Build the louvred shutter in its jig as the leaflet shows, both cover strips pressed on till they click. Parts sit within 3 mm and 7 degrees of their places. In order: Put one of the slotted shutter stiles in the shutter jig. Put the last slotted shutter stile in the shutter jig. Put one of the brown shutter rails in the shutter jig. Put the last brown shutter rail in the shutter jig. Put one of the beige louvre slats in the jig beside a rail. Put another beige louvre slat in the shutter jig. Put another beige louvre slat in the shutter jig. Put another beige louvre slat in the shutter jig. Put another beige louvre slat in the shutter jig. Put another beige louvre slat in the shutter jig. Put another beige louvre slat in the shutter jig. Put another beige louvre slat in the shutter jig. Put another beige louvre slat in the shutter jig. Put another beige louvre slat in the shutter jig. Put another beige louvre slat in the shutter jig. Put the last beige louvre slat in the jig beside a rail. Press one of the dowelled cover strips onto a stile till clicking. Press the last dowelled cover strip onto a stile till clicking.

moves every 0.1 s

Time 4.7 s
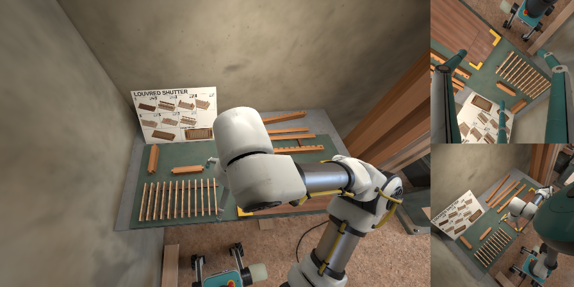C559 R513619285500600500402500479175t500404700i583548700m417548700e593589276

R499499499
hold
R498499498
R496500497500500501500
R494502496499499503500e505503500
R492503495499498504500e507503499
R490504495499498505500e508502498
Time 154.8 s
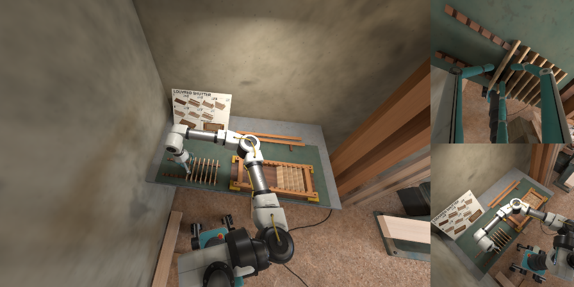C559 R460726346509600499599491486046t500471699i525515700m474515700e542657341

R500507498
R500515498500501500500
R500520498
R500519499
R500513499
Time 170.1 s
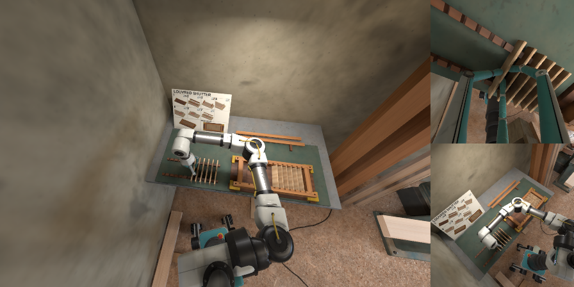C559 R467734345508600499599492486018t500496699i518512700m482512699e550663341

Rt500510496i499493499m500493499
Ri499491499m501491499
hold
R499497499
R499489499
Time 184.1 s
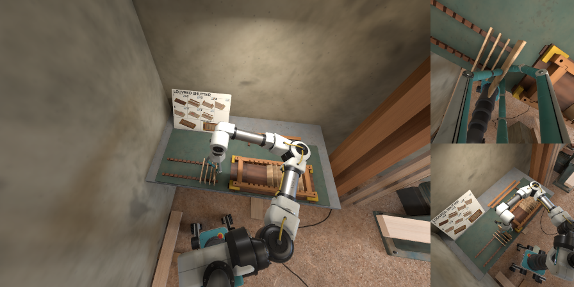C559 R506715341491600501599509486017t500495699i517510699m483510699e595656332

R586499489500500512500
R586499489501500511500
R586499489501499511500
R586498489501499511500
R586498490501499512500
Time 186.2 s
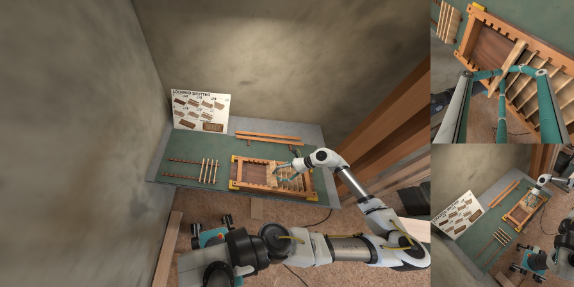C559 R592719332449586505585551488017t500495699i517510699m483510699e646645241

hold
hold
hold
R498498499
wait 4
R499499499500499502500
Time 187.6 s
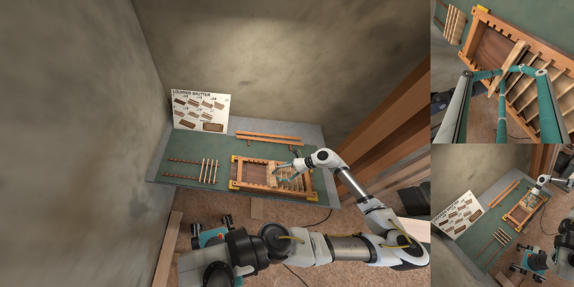C559 R591720333443582504581557489017t500495699i517510699m483510699e646645242

R495503500
R495503501
R496503501
R496503500501500500500
R495503499502501499500
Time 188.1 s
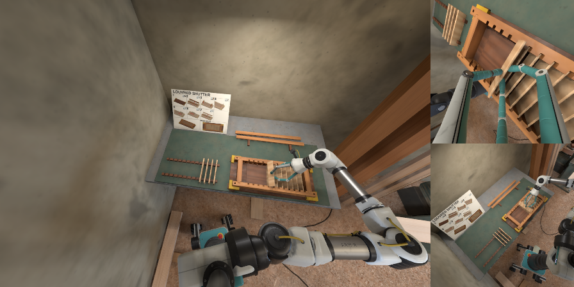C559 R589722333443582504581557489017t500495699i517510699m483510699e646646243

R495503497503502499500
R494503497503503499500
R494503497
R494504499
R495504499501500500500
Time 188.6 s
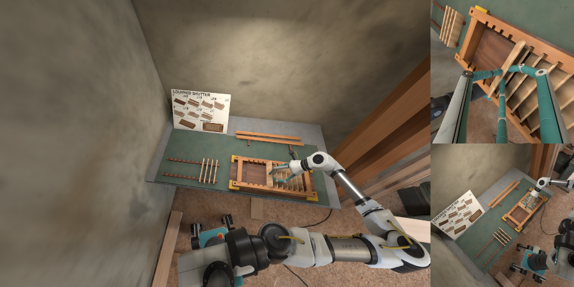C559 R587724333444583508582556488017t500495699i517510699m483510699e646645241

R494504500
R494504499
R494504499
R494505499
R494504500e500505504
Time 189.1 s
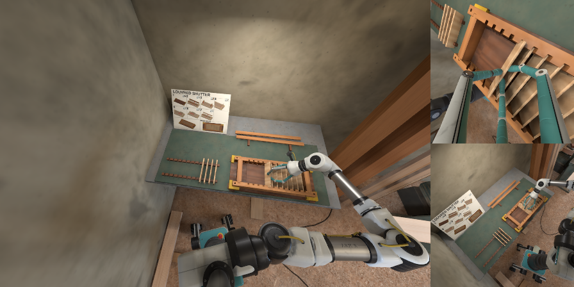C559 R585726333444582508582557489017t500495699i517510699m483510699e646645242

R494504500
R494504500
R494504500
R495503499
hold
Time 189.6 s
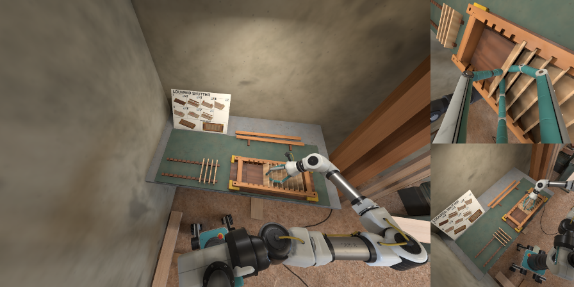C559 R584728333444582508582557489017t500495699i518510699m483510699e646646242

Rt500501500i500499500m500500501
Rt500502500i499499501
Rt500503500
Rt500505499i499497501m500499500
Rt500503499i499498500
Rt500500499i500499500m500499500
R499499499t500499500i501500499m499500500
R500498499t500498500i502501499m498501500
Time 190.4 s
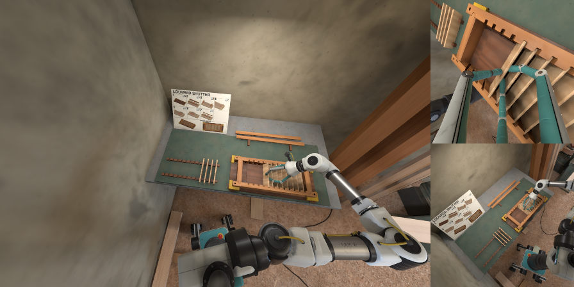C559 R584727333444583508582556489019t500494699i518511700m483511700e646646243

R502495498t500498500i503501500
R508488498t500497500i504502500m496502500
R511480497500500500500t500490500i508504500m492504500
R505470498500500498500t500482500i512506499m488506499
R488468499499500496500t500481500
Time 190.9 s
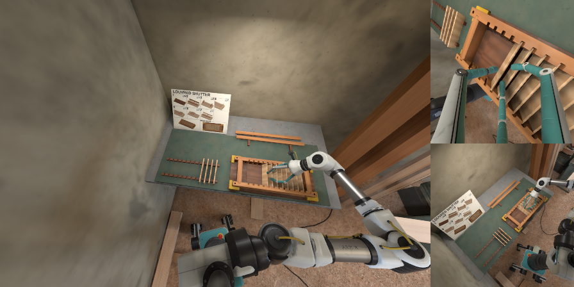C559 R586721333445583508582556489044t500479699i528517699m473516700e646645241

R460475502499500492500t500488500i504502500m496502500
R435485505498500489500i499499500m501499500
R420493507498500486500i497498500m504498500
R414496508498500485500i496497500m504497500
R413497507498500485500m503498500
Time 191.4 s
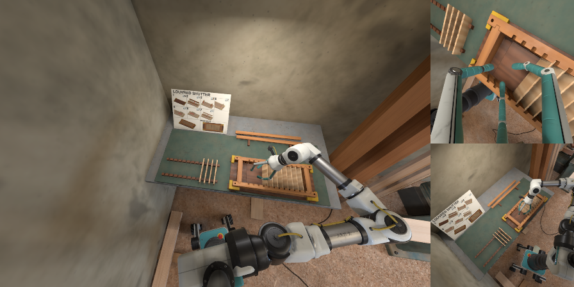C559 R560717335460592505591540488048t500471699i527516699m474515700e645647258

R413497508498501486500e473527602
R413497508499501486500i499499500e457523609
R413496508499501486500e443516610
R412497506499500485500e427511609
R412497507498500485500e414506602
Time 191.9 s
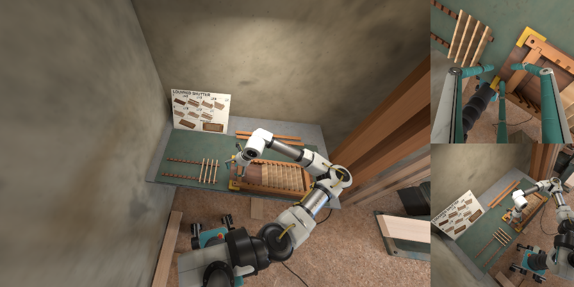C559 R526717339480598502597521486046t500471699i526515699m474515700e627657303

R412498507498500485500e403501591
R412498506499501485500
R412498506499501485500
R415501505499500486500
R424510504499500488500
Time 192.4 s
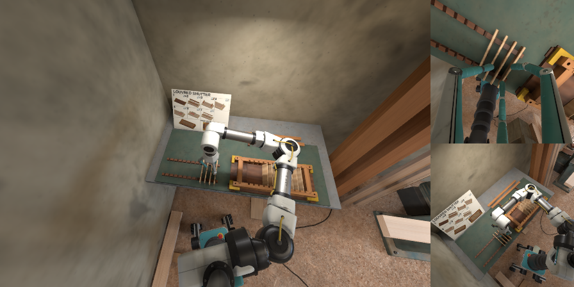C559 R494718342501600499599499485046t500471699i526515699m474515700e585656336

R439518503499500490500
R461523502500500494500
R480522500
R493516499
R498510499
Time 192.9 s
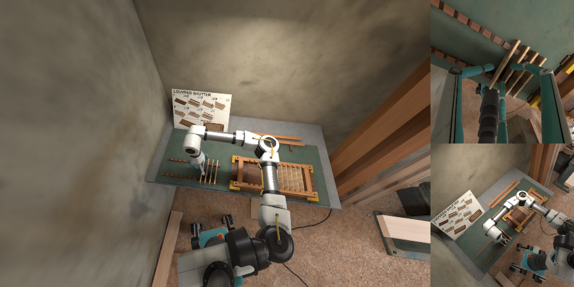C559 R482726343508600498599492485046t500471699i526515699m474515700e564658341

hold
hold
R499501499
hold
hold
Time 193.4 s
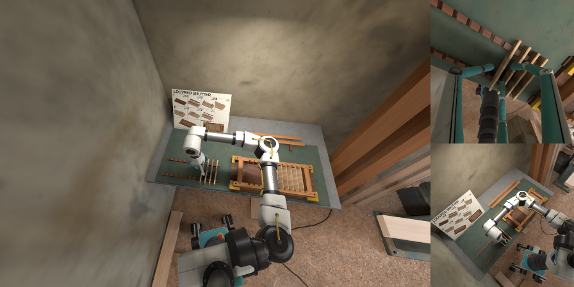C559 R481727343508600499599492485046t500471699i526515699m474515700e564659341

hold
R500506498500500499500
R501512498
R501518498
R500517499
R500512499
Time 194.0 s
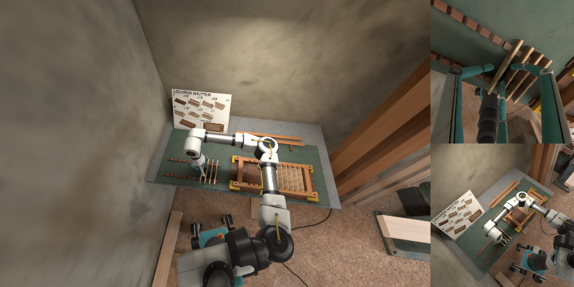C559 R482732343509600498599491485046t500471699i526515699m474515700e564662341

hold
hold
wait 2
R499499499
Rt500513500i491495500m508495500
Rt500511501
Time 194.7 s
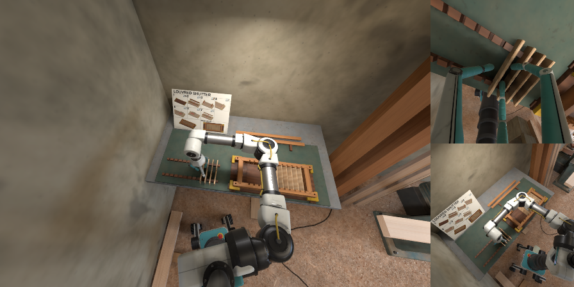C559 R482734343509600498599491485042t500473700i524514699m476514700e564662341

Rt500511501i493496500
Rt500513499
Rt500514498
hold
Rt500506499
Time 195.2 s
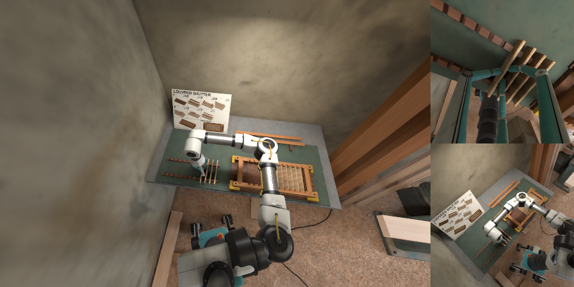C559 R482734343509600498599491485019t500493699i517511700m482511700e564662341

Rt500507499m501499500
Rt500509498i500498500m501498500
Rt500511497i500497500m501497499
Rt500511496i500495500m501494499
Rt500510495i499493499m502492498
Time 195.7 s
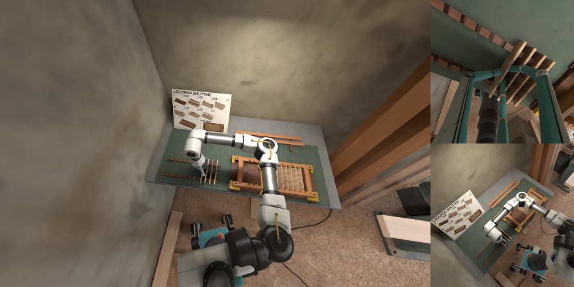C559 R482734343509600498599491485018t500496699i518512700m482512700e564662341

Ri499491498m502490498
hold
hold
hold
R499489499
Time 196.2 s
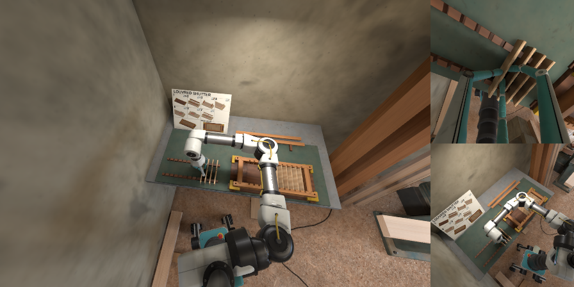C559 R482734343509600498599491485018t500495699i518510700m483510700e564662341

R499478499
R501461499501500500500
R506452498501500501500
R524453496501500504500
R546462494501500507500
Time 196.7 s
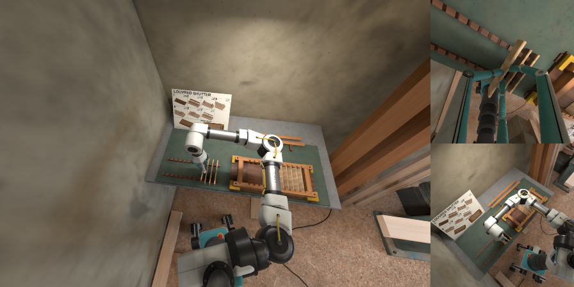C559 R486718342506600500599494485017t500495699i517510699m483510700e568656341

R567476492501500510500
R579487491501499513500e604502460
R584495491501499514500e610505445
R586498490501499514500
R586498490501500514500
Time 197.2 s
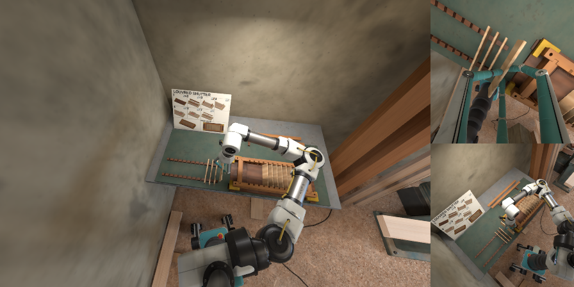C559 R517714339487599502598513487017t500495699i517510699m483510699e607656324

R586499489501500513500
R586499490501500513500
R585499490501499514500
R586499491501500514500
R586499491501500514500
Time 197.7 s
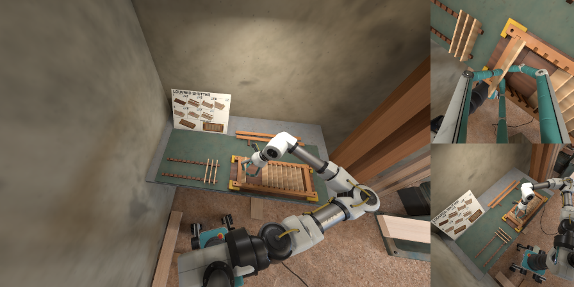C559 R550714336467594503594533487017t500495699i517510699m483510699e640653282

R587499491501500514500e525476398
R586499491501500514500
R580500492502500513500
R569504492502500512500
R546510495502499508500
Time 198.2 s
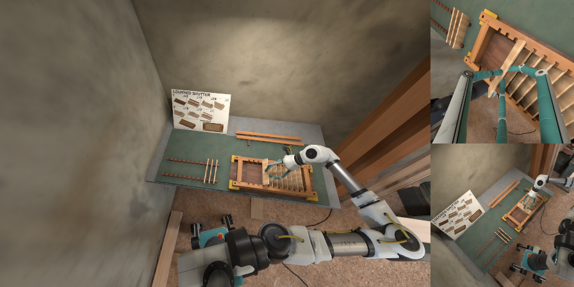C559 R582715334450586505586550488017t500495699i517510699m483510699e646645247

R522514497501499505500
R505513499
R498509500500500501500
hold
R497501499
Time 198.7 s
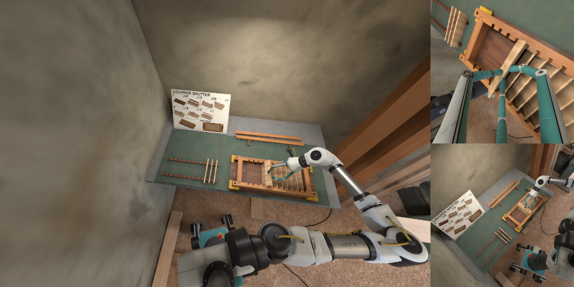C559 R584719333447584505584553489017t500495699i517510699m483510699e646645244

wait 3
R499499499
hold
hold
R498499499
R497501499499499499500
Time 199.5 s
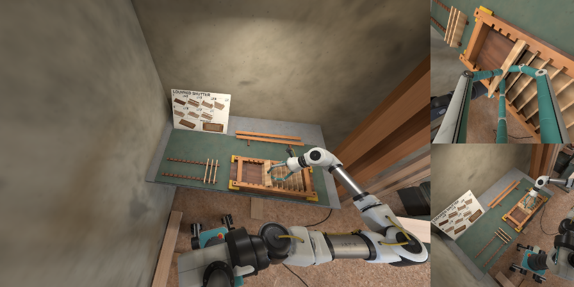C559 R584719334447585505584553489017t500495699i517510699m483510699e646645244

R496502500
R495503500
R495503500
R496503500
R496503501
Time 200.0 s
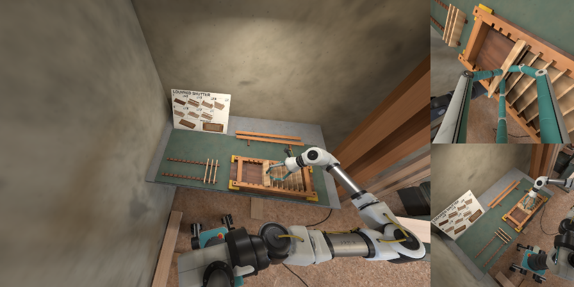C559 R583721334447585503584553489017t500495699i517510699m483510699e646645246

R496503501
R495503499501501499500
R495503497503502499500
R494503496504503499500
R494504497
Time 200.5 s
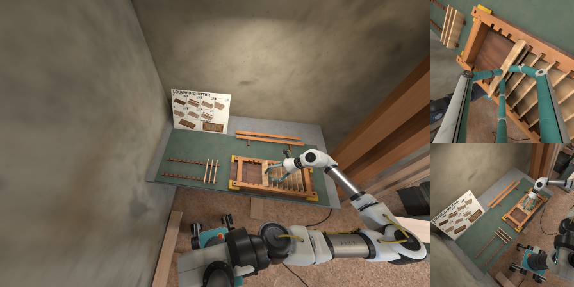C559 R581723334448585507585552489017t500495699i517510699m483510699e646645245

R494504499
R494505500
R494504500
R494504499
R494504499
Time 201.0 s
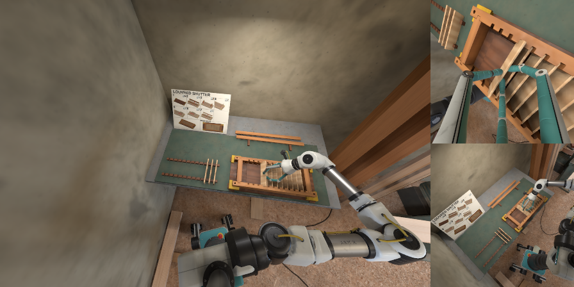C559 R579725334448585508585552488017t500495699i517510699m483510699e646645246

R494504499
R494504500
R494504500
R495505500
R495505500
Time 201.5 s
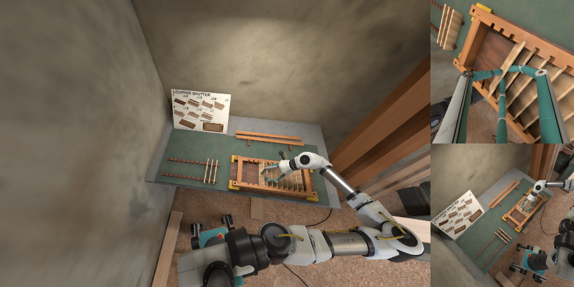C559 R577728335448585508584552488017t500495699i517510699m483510699e646645247

R496503499
R497501499
hold
hold
Rt500501500i500499500m501500500
R500498499t500501500i500499500m501500500
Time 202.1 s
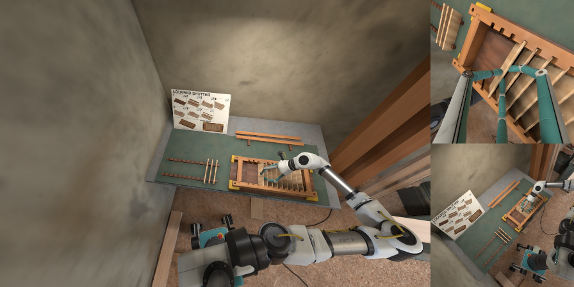C559 R576729335448585508585552488018t500495699i517511699m483510699e646645248

R500497499t500499500i501500500m499500500
R502495499i502500500m498501500e500504498
R507489498t500499499i502501500m497501500
R511481497t500498500i503501500m497501500
R507472497500500499500t500490500i507503500m494503500
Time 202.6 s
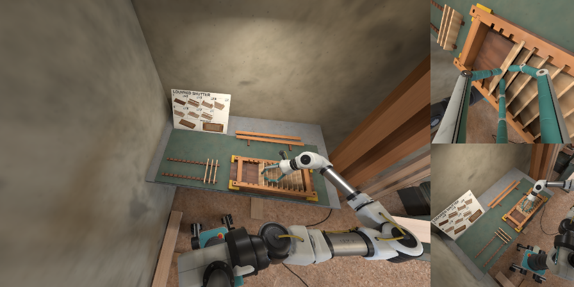C559 R578726334448585508585552488023t500492699i520512700m480512700e646646246

R494466498499500496500t500481501i510505500m490506500
R467471502499500492500t500481500i509505500
R441482504498500488500t500488500i504503500m496503500
R422491506498500486500i500500499m501500500
R415495507498500485500i497498500m503498500
